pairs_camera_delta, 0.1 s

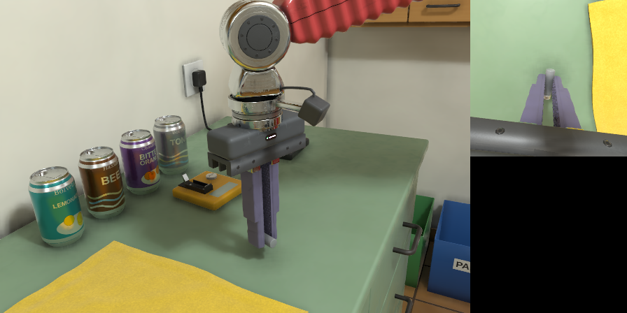R 38 109 589, 6 92 38, -77 29 -56, 12. Camera 365, -6 -92 -38

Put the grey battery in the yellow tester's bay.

position x=-9 y=-33 z=-1 rotation rx=+0.1 ry=+13.7 rz=+5.2 grip=-12
